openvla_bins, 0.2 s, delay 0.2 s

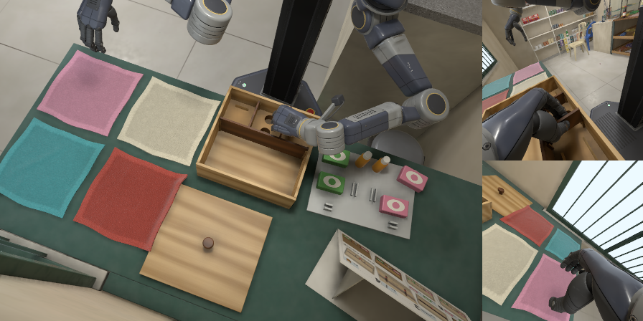R -367 -339 1056, -7 35 93, -40 85 -35, 62, tips 15 8 125, 21 85 125, 4 86 125, -12 86 122, -28 89 109. L 137 -126 1154, 3 0 100, 86 51 -2, 0, tips 15 -39 123, 20 -54 125, 5 -52 125, -12 -49 121, -27 -51 109. Base. Camera 1130, 7 -36 -93

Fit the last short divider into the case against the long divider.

128 128 128 128 128 128 166 128 128 128 128 128 128 128 128 128 128 128 128 128 128 128 127 129 131 128 128 128 0 128 128 128 128 128 128 128 128 128 128 128 128 128 128 128 128 128 128
